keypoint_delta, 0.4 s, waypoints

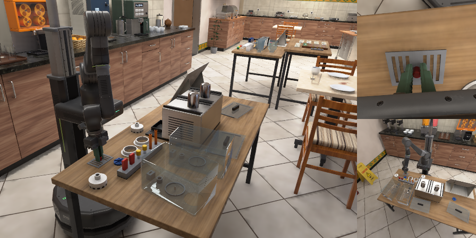R -344 698 1059, 6 100 -3, 43 0 90, 12. Base. Camera 714, 2 42 91, 100 -4 0

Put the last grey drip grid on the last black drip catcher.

R528455533506500512496500490 B500500500
